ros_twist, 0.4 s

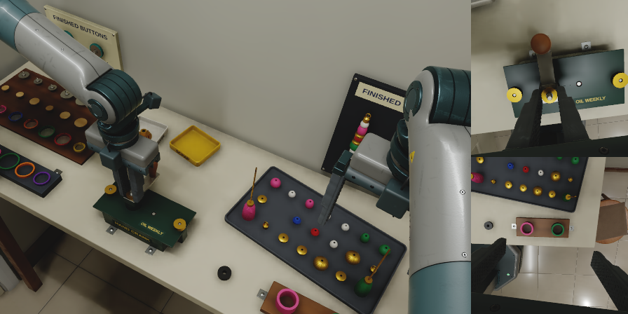R 523 -474 292, 0 0 -100, 0 -100 0, 128. L 483 -30 88, 0 0 -100, 11 -99 0, 23. Camera 136 -456 822, 57 32 -76, 55 -83 7

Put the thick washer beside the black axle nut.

right_twist: {linear: {x: 0.000, y: 0.000, z: 0.000}, angular: {x: 0.00, y: 0.00, z: 0.00}}
right_gripper: {position: 0.128}
left_twist: {linear: {x: 0.004, y: -0.019, z: 0.077}, angular: {x: 0.00, y: 0.00, z: 0.00}}
left_gripper: {position: 0.000}
